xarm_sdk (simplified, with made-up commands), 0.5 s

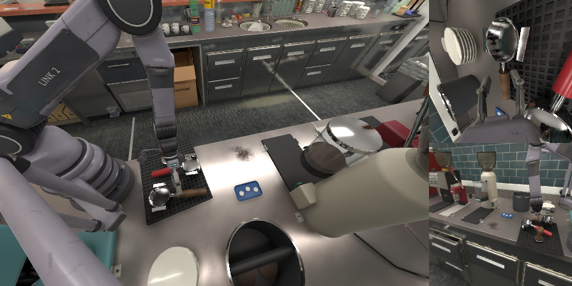R 122 -270 79, -49 -41 -77, 33 73 -60, 40. Camera 43 -463 557, 51 30 -81, 50 -86 0
arm.set_servo_cartesian([121.8, -270.4, 79.5, -142.2, -12.5, 145.8])
arm.set_gripper_position(369)

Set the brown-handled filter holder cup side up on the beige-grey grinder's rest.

arm.set_servo_cartesian([119.2, -274.4, 61.7, -142.4, -12.0, 135.8])
